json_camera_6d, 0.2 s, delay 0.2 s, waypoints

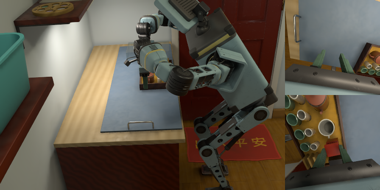R 31 -219 1969, 13 88 46, -99 10 9, 41. L 17 -56 1593, 8 85 52, 2 -52 86, 46. Base. Camera 931, -7 -85 -52
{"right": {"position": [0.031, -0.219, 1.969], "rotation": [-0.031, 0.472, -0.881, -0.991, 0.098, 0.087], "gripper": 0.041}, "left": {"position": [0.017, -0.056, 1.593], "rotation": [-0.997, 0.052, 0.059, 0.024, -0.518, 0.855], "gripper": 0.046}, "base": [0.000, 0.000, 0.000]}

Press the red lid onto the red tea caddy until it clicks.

{"right": {"position": [0.032, -0.214, 1.972], "rotation": [-0.032, 0.459, -0.888, -0.989, 0.112, 0.094], "gripper": 0.031}, "left": {"position": [0.016, -0.057, 1.593], "rotation": [-0.997, 0.059, 0.056, 0.018, -0.512, 0.859], "gripper": 0.046}, "base": [0.000, 0.000, 0.000]}
